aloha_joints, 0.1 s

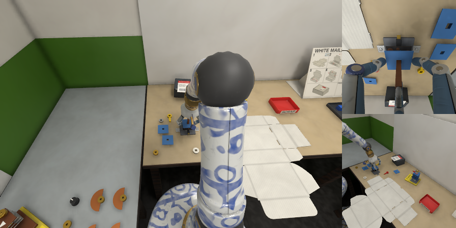R joints 2 21 -11 118 10 25 -69, 517 -90 70, 28 -5 -96, 63 76 14, 66, tips 0 -41 147, 36 20 147, -35 21 147. Torso joints 487. Base. Head -15 47. Camera 17 131 691, 66 -17 -73, -26 -97 0
[0.028, 0.365, -0.195, 2.058, 0.170, 0.438, -1.202, 0.46, 0.000, -0.041, 0.147, 0.036, 0.020, 0.147, -0.035, 0.021, 0.147, 0.487, 0.000, 0.000, 0.000, -0.258, 0.822]

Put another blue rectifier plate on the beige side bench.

[0.028, 0.365, -0.195, 2.058, 0.170, 0.439, -1.202, 0.40, 0.000, -0.035, 0.147, 0.030, 0.017, 0.147, -0.030, 0.017, 0.147, 0.486, 0.000, 0.000, 0.000, -0.258, 0.822]
